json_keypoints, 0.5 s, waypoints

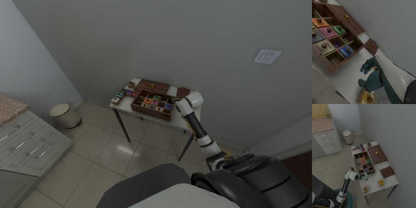R 439 -376 117, -6 3 -100, 88 -46 -7, 21, tips 15 29 124, 24 65 125, 6 66 125, -10 41 66, -22 39 59. Base. Camera 65 -32 699, 63 -23 -74, -35 -94 0
{"arm": {"points": [446.5, -379.5, 237.1, 421.0, -366.1, 118.8, 457.7, -385.2, 115.9], "thumb": [15.0, 28.7, 124.1], "index": [23.9, 64.9, 124.9], "middle": [6.0, 65.5, 125.3], "ring": [-9.9, 40.6, 65.8], "little": [-21.5, 39.2, 59.4]}, "base": [0.0, 0.0, 0.000]}

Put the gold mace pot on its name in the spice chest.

{"arm": {"points": [374.0, -446.8, 214.2, 353.0, -419.8, 97.3, 378.5, -452.4, 92.6], "thumb": [14.2, 29.3, 124.1], "index": [23.9, 64.6, 124.8], "middle": [5.9, 65.6, 125.3], "ring": [-9.9, 40.7, 65.7], "little": [-21.3, 39.1, 59.6]}, "base": [-0.1, 0.1, 0.000]}
